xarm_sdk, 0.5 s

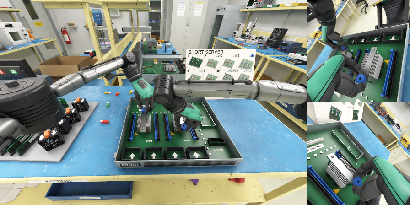R 463 -117 83, 1 1 -100, 30 -95 -1, 17, tips 14 29 124, 24 59 125, 6 63 125, -10 43 56, -22 42 51. L 561 45 84, 1 -1 -100, 67 75 0, 18, tips 16 -29 124, 24 -63 125, 7 -62 125, -10 -43 56, -22 -42 51. Base. Camera 158 1 434, 79 0 -61, 0 -100 0
right.set_servo_cartesian([462.9, -116.9, 83.0, -179.5, -0.8, 17.5])
right.set_gripper_position(149)
right.move_thumb(14.3, 29.2, 123.8)
right.move_index(23.9, 59.1, 125.4)
right.move_middle(5.9, 62.9, 124.9)
right.move_ring(-10.0, 43.2, 55.8)
right.move_little(-21.9, 41.8, 50.7)
left.set_servo_cartesian([561.2, 44.5, 84.1, 179.9, 0.8, 138.2])
left.set_gripper_position(161)
left.move_thumb(16.0, -29.2, 124.4)
left.move_index(23.6, -63.2, 125.3)
left.move_middle(6.6, -61.7, 125.3)
left.move_ring(-10.4, -42.7, 56.0)
left.move_little(-22.1, -42.1, 50.8)
base.move(0.0, 0.0, 0.0)

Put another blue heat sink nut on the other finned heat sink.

right.set_servo_cartesian([462.0, -118.0, 80.7, -179.6, -0.2, 1.0])
right.set_gripper_position(16)
right.move_thumb(17.5, 49.3, 117.2)
right.move_index(22.5, 49.6, 122.4)
right.move_middle(5.9, 53.7, 121.9)
right.move_ring(-10.1, 43.4, 55.7)
right.move_little(-21.5, 41.8, 50.6)
left.set_servo_cartesian([561.8, 45.4, 83.6, 179.4, 0.3, 121.4])
left.set_gripper_position(29)
left.move_thumb(16.8, -47.3, 118.9)
left.move_index(22.5, -54.1, 122.4)
left.move_middle(6.4, -55.0, 122.6)
left.move_ring(-10.2, -42.6, 56.2)
left.move_little(-21.6, -41.7, 51.1)
base.move(-0.2, 0.0, 0.0)
